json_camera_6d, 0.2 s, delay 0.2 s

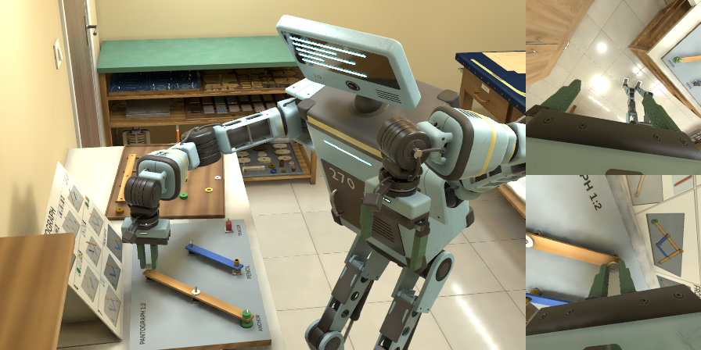R -288 223 1678, -2 88 47, -100 -4 5, 18. L 229 130 1198, -2 88 47, -61 -38 70, 110. Base. Camera 1067, 1 -88 -47
{"right": {"position": [-0.288, 0.223, 1.678], "rotation": [-0.064, 0.473, -0.879, -0.998, -0.044, 0.049], "gripper": 0.018}, "left": {"position": [0.229, 0.130, 1.198], "rotation": [-0.794, 0.277, -0.541, -0.608, -0.384, 0.695], "gripper": 0.110}, "base": [0.000, 0.000, 0.000]}

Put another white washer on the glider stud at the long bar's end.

{"right": {"position": [-0.284, 0.226, 1.679], "rotation": [-0.064, 0.471, -0.880, -0.988, -0.156, -0.012], "gripper": 0.014}, "left": {"position": [0.229, 0.130, 1.198], "rotation": [-0.794, 0.277, -0.541, -0.608, -0.384, 0.695], "gripper": 0.110}, "base": [0.000, 0.000, 0.000]}
